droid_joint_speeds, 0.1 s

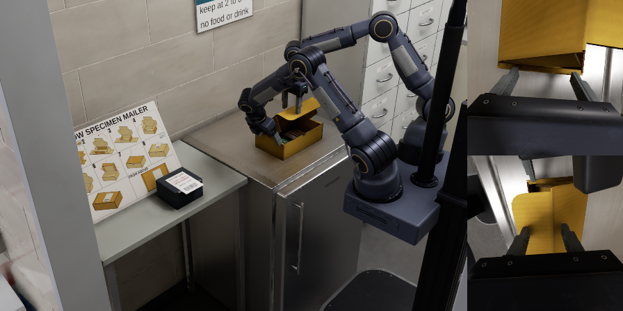R joints -38 49 -12 72 -10 70 -53, 508 32 188, 1 0 -100, 100 -5 1, 55. L joints -14 49 -24 82 -149 -57 66, 544 119 81, -3 -47 -88, -100 5 0, 90. Torso joints 550. Base. Camera -597 1487 1122, 59 -61 -53, -73 -69 -2

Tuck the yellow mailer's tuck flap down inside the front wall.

[-0.38, -0.09, -0.44, 0.55, -0.07, -0.85, 0.16, 0.51, 0.00, -0.01, 0.00, 0.00, 0.00, -0.01, 0.01, 0.18, -0.005, 0.000, 0.000, 0.00]
